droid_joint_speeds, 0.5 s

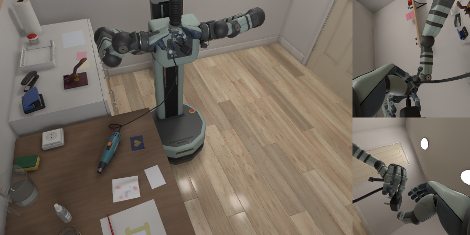R joints 138 38 41 58 -70 -55 -24, 497 -138 529, 23 75 -62, -16 66 74, 44, tips 13 11 104, 18 68 105, 3 68 105, -11 69 102. L joints 127 25 79 92 -13 -22 -101, 449 -143 502, 45 -82 -36, 60 58 -55, 0, tips 12 -45 100, 18 -38 104, 4 -31 99, -10 -38 103. Torso joints 622. Camera 1254 -400 1025, -64 21 -74, 32 95 0

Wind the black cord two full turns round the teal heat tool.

[-0.14, 0.01, 0.28, -0.21, 0.01, -0.21, 0.12, 0.45, 0.000, 0.000, 0.000, 0.000, 0.000, 0.000, 0.000, 0.000, 0.000, 0.000, 0.000, 0.000, 0.00, 0.00, 0.00, 0.00, 0.00, 0.00, 0.00, 1.00, 0.000, 0.000, 0.000, 0.000, 0.000, 0.000, 0.000, 0.000, 0.000, 0.000, 0.000, 0.000, 0.000]
